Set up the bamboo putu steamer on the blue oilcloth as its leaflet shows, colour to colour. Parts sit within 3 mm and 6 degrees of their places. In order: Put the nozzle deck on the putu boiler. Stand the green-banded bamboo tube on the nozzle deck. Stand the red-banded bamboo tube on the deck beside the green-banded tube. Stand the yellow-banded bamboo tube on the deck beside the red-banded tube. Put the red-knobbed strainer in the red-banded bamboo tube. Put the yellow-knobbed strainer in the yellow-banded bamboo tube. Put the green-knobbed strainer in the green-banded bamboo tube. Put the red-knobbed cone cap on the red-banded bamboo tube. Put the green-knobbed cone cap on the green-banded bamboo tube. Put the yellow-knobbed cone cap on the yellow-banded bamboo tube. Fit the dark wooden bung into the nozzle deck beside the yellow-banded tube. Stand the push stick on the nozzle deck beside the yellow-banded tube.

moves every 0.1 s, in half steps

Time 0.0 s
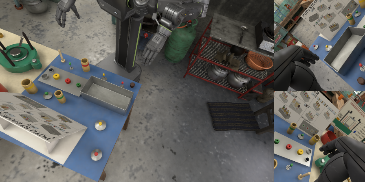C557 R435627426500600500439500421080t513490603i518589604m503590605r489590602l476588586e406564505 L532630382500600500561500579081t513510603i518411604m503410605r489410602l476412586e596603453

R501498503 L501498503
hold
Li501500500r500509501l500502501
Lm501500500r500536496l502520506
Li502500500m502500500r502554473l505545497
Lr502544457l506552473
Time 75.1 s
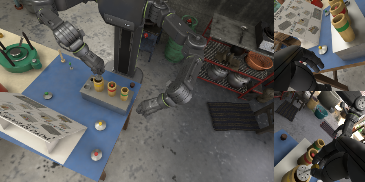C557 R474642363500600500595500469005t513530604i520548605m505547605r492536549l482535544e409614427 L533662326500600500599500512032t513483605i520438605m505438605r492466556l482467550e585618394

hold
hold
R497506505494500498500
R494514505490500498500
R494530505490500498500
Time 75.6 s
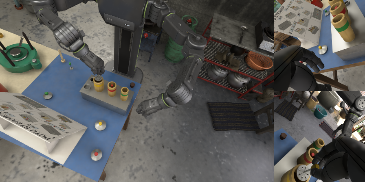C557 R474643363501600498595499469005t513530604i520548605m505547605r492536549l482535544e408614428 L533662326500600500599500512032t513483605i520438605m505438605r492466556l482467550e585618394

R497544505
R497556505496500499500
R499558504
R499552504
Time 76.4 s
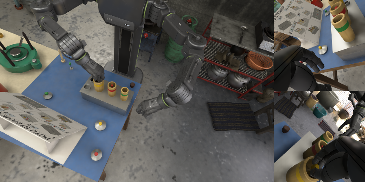C557 R473656363501600494595497469006t513529605i520549605m505548606r492536549l482535544e405622429 L533662326500600500599500512032t513483605i520438605m505438605r492466556l482467550e585618394

Rt500498500i500502500m500502500
Rt500498500i500503500m500503500
R499500504t500497500
Rm500503500r500500502l500499502e501496498
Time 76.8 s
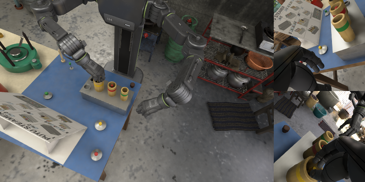C557 R474656363501600494595497469011t513527605i520552605m505551606r492536549l482535544e406622429 L533662326500600500599500512032t513483605i520438605m505438605r492466556l482467550e585618394

Ri500501500r500500503
hold
Rm500502500l500500501
R498496503r500499501l500500501
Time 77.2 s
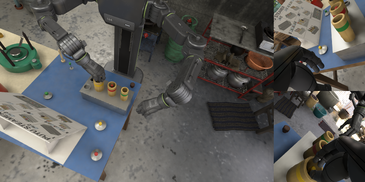C557 R474657363501600494595497469013t513527604i520552605m505552605r492536551l481534546e405621429 L533662326500600500599500512032t513483605i520438605m505438605r492466556l482467550e585618394

R497484505
R492470509500498500500t499497500i500501500m500502500l500500501
R471468528t500498500m500501500r500500501
R446478550502496501500t500498500i500503500m500502500r500499502l500500501
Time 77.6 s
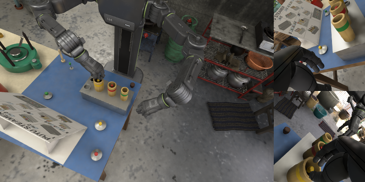C557 R472653365501600494595497470017t513524605i520553605m505554605r492535552l481534547e404620430 L533662326500600500599500512032t513483605i520438605m505438605r492466556l482467550e585618394

R421494572503492499500r500499503l500500501e427506556
R407510584504490501500t500498500i500503500m500502500l501499503e418512569
R403520591504490501500e418518579
R402526592504490501500t500497500i500502500m500502500e421516586
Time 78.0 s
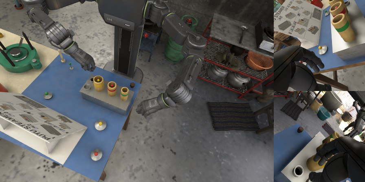C557 R458654377501600496597498474021t513522605i520556605m505556605r492534555l482533550e392621440 L532662326500600500599500512032t513483605i520438605m505438605r492466556l482467550e585618394

R401528594504490501500
R401532594504490501500t500498500i500502500m500502500
R401536594504490501500t500498500m500502500
R402538592504490501500t500498500i500502500m500502500
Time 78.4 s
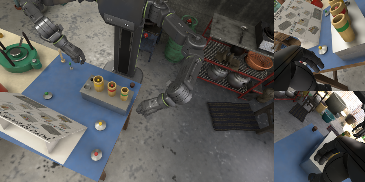C557 R443659391501600497598498479026t513520605i520558605m505559605r492534555l482533550e381624455 L532662326500600500599500512032t513483605i520438605m505438605r492466556l482467550e585618394

R403546591503490502500t500498500i500502500m500502500
R405552587503490502500t500498500
R418558577503490502500
R431564564504492501500
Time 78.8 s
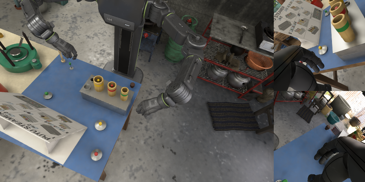C557 R429667404500600498599499484029t512518605i520560605m505560605r492534555l482533550e374627471 L532662326500600500599500512032t513483605i520438605m505438605r492466556l482467550e585618394

R454560546504494501500e489508544
R471550528
R487532515502498501500
hold
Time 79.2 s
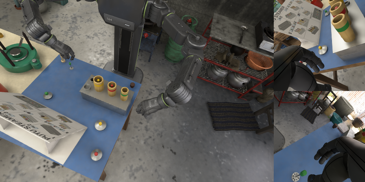C557 R424675408500600500599500486029t512518605i520560605m505560605r492534555l482533550e372629477 L532662326501600500599499512032t513483605i520438605m505438605r492466556l482467550e585618394

hold
R501502503
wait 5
R502500501
hold
hold
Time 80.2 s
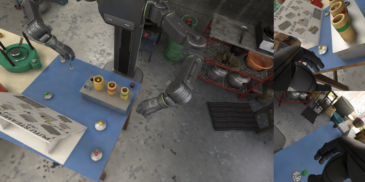C557 R424676409500600500599500486029t512518605i520560605m505560605r492534555l482533550e372629477 L532662326501600500599499512032t513483605i520438605m505438605r492466556l482467550e585618394

R502498501
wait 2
R502512501
R500526500t500503500i500498500m500497500
R500542500t500504499i500499500m500498499
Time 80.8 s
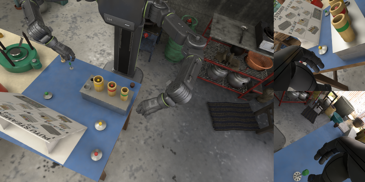C557 R424678408500600500599500486027t512519605i520559605m505559605r492534555l482533550e372630477 L532662326501600500599500512032t513483605i520438605m505438605r492466556l482467550e585618394

R499548502t501507499i499497500m500497499r500500498l500500498
R501546503t500504500i500496500m500496500r500500501l501500500
R501540503i500496500r500500501l500500501
R501526503i500499500m500499500r500500501l500500501
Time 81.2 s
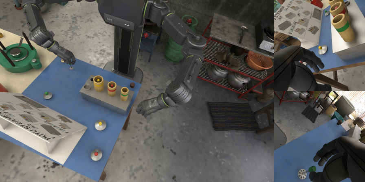C557 R424685408500600500599500486019t513524604i520555605m505555605r492534556l482533550e373632477 L532662326501600500599499512032t513483605i520438605m505438605r492466556l482467550e585618394

Rt500506499i499497500m500497499r500500498l500500498
Rt500499500i499500500m500499500r500500499l500500499
Rt500504499i500497500m500497500r500500499
Rt500499501m500499501r500500501l500500501
R501500503t500503500i501496500m500496500
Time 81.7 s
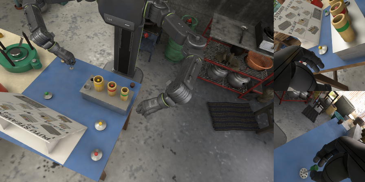C557 R424686408500600500599500486013t513527604i520553605m505553605r492534554l482533549e373633477 L532662326501600500599499512032t513483605i520438605m505438605r492466556l482467550e585618394

Ri500495500m500495500
Rt500504500m500495500
Ri500495500m500495500
Rt500499500i500495500m500495500
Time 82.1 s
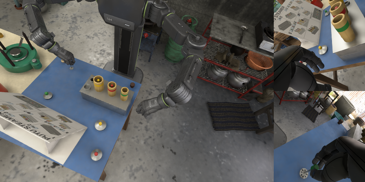C557 R424686408500600500599500486007t513528605i520549605m505548606r492534555l482533550e373633477 L532662326501600500599499512032t513483605i520438605m505438605r492466556l482467550e585618394

Rt500501500i500499500m500499500
Rt501507498i499499499m500498499r500500499
Rt501510497i499499499m500498498r500500497l500500498
R499496502l501500498
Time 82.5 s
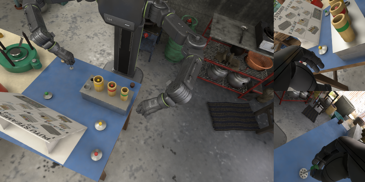C557 R424686408500600500599500486005t513529604i520548605m506547606r492534554l482533549e373633477 L532662326501600500599499512032t513483605i520438605m505438605r492466556l482467550e585618394

R499482502t500508498i500496499m499496498
R500460500r500500498l501500498
R502430501i499495498r500500498
R502400501
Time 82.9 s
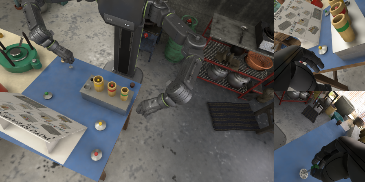C557 R424681408500600500599500486004t513530604i520547605m505547605r492534551l483533547e373631477 L532662326501600500599499512032t513483605i520438605m505438605r492466556l482467550e585618394

R501378503r500500498l500500498
R501364503e497452493
R501358503e497438491
R501356503e504424488
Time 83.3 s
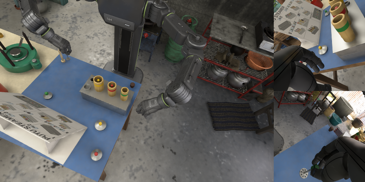C557 R424662408500600500599500486004t513530604i520547605m505547605r492533550l482533545e372625477 L532662326501600500599499512032t513483605i520438605m505438605r492466556l482467550e585618394

R501362503e504420491
R501374503e507424490
R502398504e508434491
R501424503e508446496
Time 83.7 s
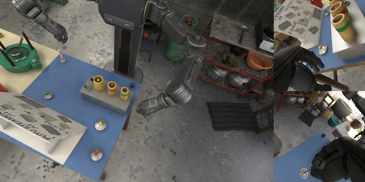C557 R424642408500600500599500486004t513530604i520547605m505547605r492533549l482533545e373613476 L532662326501600500599499512032t513483605i520438605m505438605r492466556l482467550e585618394

R501454503
Rt500506498i499497499r500501499l500501499
Rt500505499m501497499l500501500
Ri500497499r499502500
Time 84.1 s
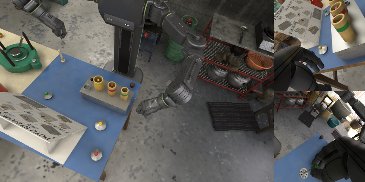C557 R424636408500600500599500486005t513530604i520548605m505547605r492534549l482534544e373608476 L532662326501600500599499512032t513483605i520438605m505438605r492466556l482467550e585618394

hold
R501500503
hold
hold
Rt500506498
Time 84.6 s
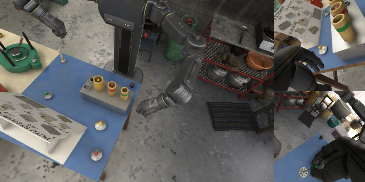C557 R424636408500600500599500486005t513529605i520547605m506547606r491535549l482534545e373608476 L532662326501600500599500512032t513483605i520438605m505438605r492466556l482467550e585618394

R501500503
Ri499497499
hold
Rt500507498
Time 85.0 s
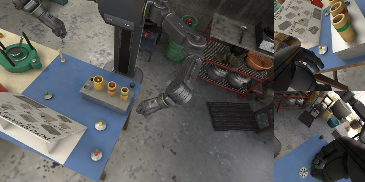C557 R424636408500600500599500486005t513530604i520547605m506547606r491535549l482534545e373608476 L532662326501600500599499512032t513483605i520438605m505438605r492466556l482467550e585618394

Rm499496498
hold
hold
Rt501507498r500500499l500500499 B501500503
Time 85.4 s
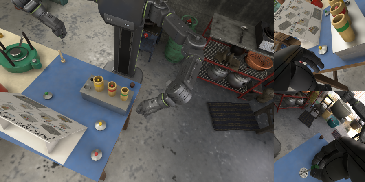C557 R424636408500600500599500486005t513530604i520547605m505547605r491535549l482534545e373609476 L532662326501600500599499512032t513483605i520438605m505438605r492466556l482467550e585618394

B504499513
Ri499496499 B508498528
R500500500t500508498 B512496543
B516496554
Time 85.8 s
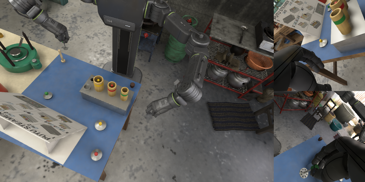C557 R430636398500600500600500495004t513530605i520547605m505547605r491535548l482534544e373609463 L546662326501600500598499521032t513483605i520438605m505438605r492466556l482467550e590618398

B519495563
B521495570
B522495574
B522495574
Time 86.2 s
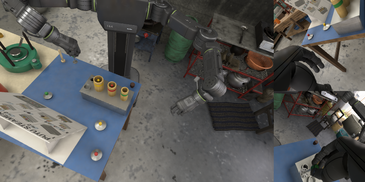C557 R447636377500600500599500516004t513530605i520547605m505547605r491535548l482534544e378609430 L575662331501600500591499541032t513483605i520438605m505438605r492466556l482467550e603618409

B520495571
B519495565
B516496556
B513497545
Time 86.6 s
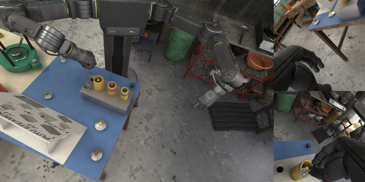C557 R466636362500600500594500534004t513530605i520547605m505547605r491535548l482534544e388609400 L600662340500600500582500557032t513483605i520438605m505438605r492466556l482467550e614618424

B509498531
B505499516
hold
hold
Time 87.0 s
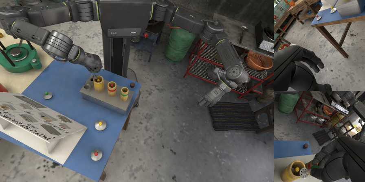C557 R471636359500600500593500538004t513530605i520547605m505547605r491535548l482534544e393609392 L606662343500600500580500561032t513483605i520438605m505438605r492466556l482467550e617618428

hold
hold
hold
hold
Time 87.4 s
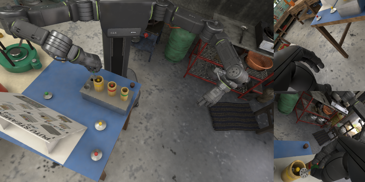C557 R471636359500600500593500538004t513530605i520547605m505547605r491535548l482534544e393609392 L606662343500600500580499560032t513483605i520438605m505438605r492466556l482467550e616618428

hold
R501498503
R510500500500506500500
R522500496500514500500
R540500491500526500500
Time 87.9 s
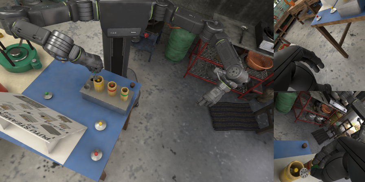C557 R472636359500600500594500534004t513530605i520547605m505547605r491535548l482534544e393608391 L606662343501600500580499560032t513483605i520438605m505438605r492466556l482467550e616618428

R556500490500534500500
R568502486498542499500
R574502485498548499500
R574502485498550499500
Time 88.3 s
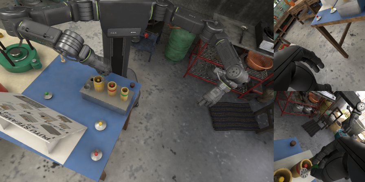C557 R483637356500600500599500512004t513530605i520547605m505547605r491535548l482534544e397607388 L606662343501600500580499560032t513483605i520438605m505438605r492466556l482467550e616618428

R571502486498552499500e534472480
R568504486498552499500e535470481
R562504487499552497500e536466483
R557504488499552497500
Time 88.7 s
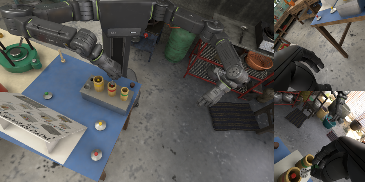C557 R493638354500600500599500485004t513530605i520547605m505547605r491535548l482534544e402602385 L606662343501600500580499560032t513483605i520438605m505438605r492466556l482467550e616618428

R554506489498550499500
R562512487498546499500
R568518486498540499500
R560524488498532499500
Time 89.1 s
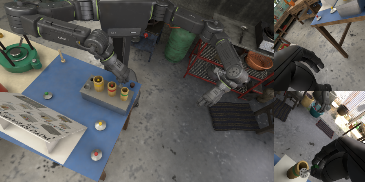C557 R503640351500600500592500461004t513530605i520547605m505547605r491535548l482534544e409597382 L606662343501600500580499560032t513483605i520438605m505438605r492466556l482467550e616618428

R543524491498524499500
R522516496498516499500
hold
hold
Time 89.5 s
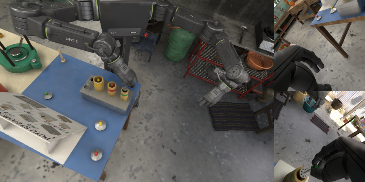C557 R507642350500600500588500453004t513530605i520547605m505547605r491535548l482534544e414596380 L606662343500600500580500560032t513483605i520438605m505438605r492466556l482467550e616618428

R499500502
hold
hold
R497508501
R496516499502500501500
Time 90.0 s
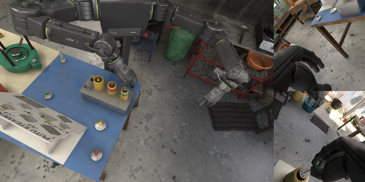C557 R507643350500600500588500453004t513530605i520547605m505547605r491535548l482534544e414596380 L606662343500600500580500560032t513483605i520438605m505438605r492466556l482467550e616618428

R496530499
R497542501
R498552503e503516492
R498554503
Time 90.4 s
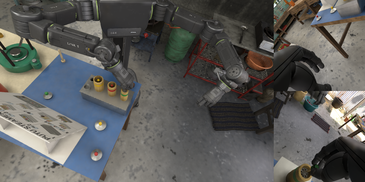C557 R507649350499600500588501453004t513530605i520547605m505547605r491535548l482534544e414598379 L606662343500600500580500560032t513483605i520438605m505438605r492466556l482467550e616618428

R498546503
R498536503t500506498m500498499
R499522502t500502500i500499500m500499500
R499514502t500499500i500501500m500501500
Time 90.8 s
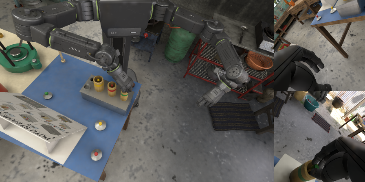C557 R507655350500600500588501453005t513529605i520548606m505547606r491535548l482534544e414601378 L606662343500600500580500560032t513483605i520438605m505438605r492466556l482467550e616618428

Rt500499500i500501500m500501500
Rt500498500i500502500m500502500
Rt500497500i500503500m500503500
Rt500495500i500505500m500504500
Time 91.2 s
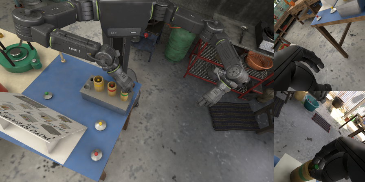C557 R507656350500600500588501453009t513528605i520550606m505550605r491535548l482534544e414601378 L606662343500600500580500560032t513483605i520438605m505438605r492466556l482467550e616618428

Rt500495500m500505500
Rt500495500i500504500m500503500
Ri500503500
Rt501500500
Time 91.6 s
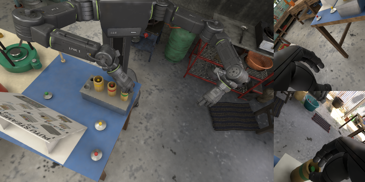C557 R507656350500600500588501453018t512523605i520554605m505553605r491535548l482534544e414601378 L606662343500600500580500560032t513483605i520438605m505438605r492466556l482467550e616618428

Rt500502500
Rt500502500
hold
hold
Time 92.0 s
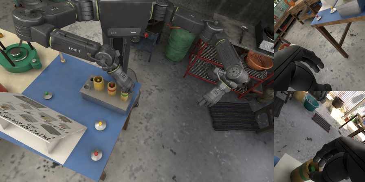C557 R507656350500600500588501453016t513524605i520554605m505553605r491535548l482534544e414601378 L606662343500600500580500560032t513483605i520438605m505438605r492466556l482467550e616618428

R495482497500502500500r500500501l500500501
R492470487500506500500t500499500i500502500m500502500r500500503l501499502
R481472460500514500500i500501500l501498503
R471488433500524500500t500498500i500501500m500503500r500500503
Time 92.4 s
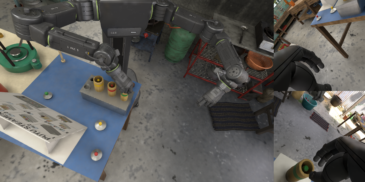C557 R506652347499600500586501450019t513524605i520556605m505555605r491535551l482533546e414600378 L606662343500600500580500560032t513483605i520438605m505438605r492466556l482467550e616618428

R461506409498534499500r500500503l500499502e501506498
R455522393498542499500t500498500i500502500m500502500r500500502e506510495
R450534383498546499500r500500502l500500501e511514491
R447542376500548500500t500498500m500502500l501500501
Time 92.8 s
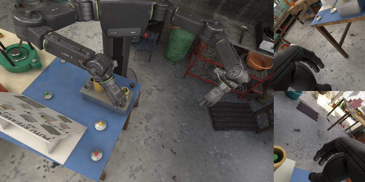C557 R499656330500600501574501432022t513522605i520557605m505557605r491535554l482532548e414601378 L606662343500600500580500560032t513483605i520438605m505438605r492466556l482467550e616618428

R444548371499548502500t500498500i500502500m500502500
R443550368497546501500t500498500m500502500r500499501l500500501
R443552368497546501500t500497500i500502500m500502500
R445552369497546501500e550534474
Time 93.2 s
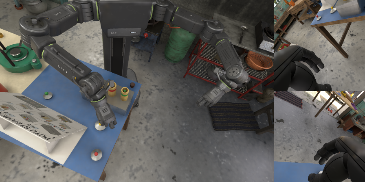C557 R491664309500600501555501416027t512519605i520559605m505559605r492534555l482532549e418606375 L606662343501600500580499560032t513483605i520438605m505438605r492466556l482467550e616618428

R447552373497550501500t500497500i500503500m500503500r500499501l500501501e560534473
R450552380497550501500i500502500m500502500e567540474
R453554392497544501500t500498500i500502500m500502500e573546473
R459554405497536501500
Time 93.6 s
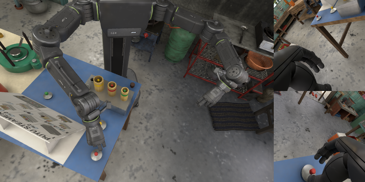C557 R483672291500600501532501405032t512517605i520562605m505562605r492533556l482533550e427612371 L606662343501600500580500560032t513483605i520438605m505438605r492466556l482467550e617618428

R467550428497526501500
R477544450497520501500
R487530474
R494516488
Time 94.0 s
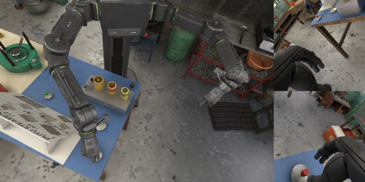C557 R479679283500600501522501403033t512517605i520562605m505562605r492533556l482533550e435618368 L606662343500600500580500560032t513483605i520438605m505438605r492466556l482467550e617618428

hold
hold
hold
hold
R498514503
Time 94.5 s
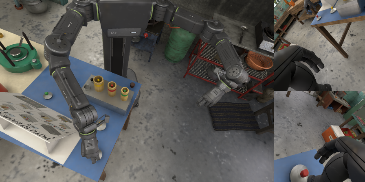C557 R479679282500600500522500402033t512517605i520562605m505562605r492533556l482533550e436619368 L606662343500600500580500560032t513483605i520438605m505438605r492466556l482467550e617618428

R498530503t500503500i500497500m500497500
R496548502t501505499i499498499m500498499r500500499
R497556501t501508499i499497500m500497499r500500498l501500498
R499554502t500504500i500496500m500496500r500501500l501500500
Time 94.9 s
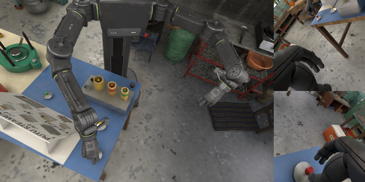C557 R479686282500600500522500402024t513522604i519559605m505559605r492533555l482533549e437622368 L606662343500600500580500560032t513483605i520438605m505438605r492466556l482467550e617618428

R498546503t500502500i500499500m500499500
R499530504t500499500i500499500r500500501l500500501
Rt500501500i500499500m500499500
Rt500505499i500497500m500497500r500500498l500500499
